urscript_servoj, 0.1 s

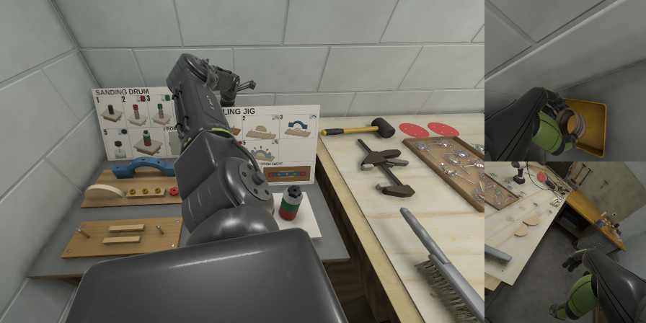R joints 149 39 -99 112 -74 95 -100, 370 -136 414, -1 0 -100, 98 -19 0, 70, tips 15 4 125, 24 90 125, 6 89 125, -10 40 66, -21 39 60. L joints 47 105 -90 51 110 -53 49, 110 824 40, 5 -30 -95, 21 -93 30, 45, tips 16 -18 124, 21 -78 125, 4 -79 126, -12 -73 122, -28 -75 109. Torso joints 463. Base. Head 80 45. Camera 34 83 535, 12 70 -71, 98 -17 0
servoj([2.6015, 0.6812, -1.7220, 1.9478, -1.2841, 1.6654, -1.7510]) # right
rq_move(68) # right
set_thumb([0.015, 0.004, 0.125]) # right
set_index([0.024, 0.090, 0.125]) # right
set_middle([0.006, 0.089, 0.125]) # right
set_ring([-0.010, 0.040, 0.066]) # right
set_little([-0.021, 0.039, 0.060]) # right
servoj([0.8139, 1.8355, -1.5651, 0.8936, 1.9273, -0.9251, 0.8532]) # left
rq_move(134) # left
set_thumb([0.016, -0.018, 0.124]) # left
set_index([0.021, -0.078, 0.125]) # left
set_middle([0.004, -0.079, 0.126]) # left
set_ring([-0.012, -0.073, 0.122]) # left
set_little([-0.028, -0.075, 0.109]) # left
set_torso([0.463])
set_base([0.000, 0.000, 0.0000])
set_head([1.3972, 0.7845])

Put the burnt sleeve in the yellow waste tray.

set_thumb([0.014, 0.005, 0.124]) # right
set_index([0.024, 0.090, 0.126]) # right
set_middle([0.006, 0.090, 0.125]) # right
servoj([0.8288, 1.7937, -1.6525, 0.8639, 1.9816, -0.8672, 0.8393]) # left
rq_move(174) # left
set_thumb([0.016, -0.031, 0.122]) # left
set_index([0.021, -0.069, 0.124]) # left
set_middle([0.004, -0.075, 0.125]) # left
set_ring([-0.013, -0.073, 0.122]) # left
set_base([0.000, 0.000, -0.0006])
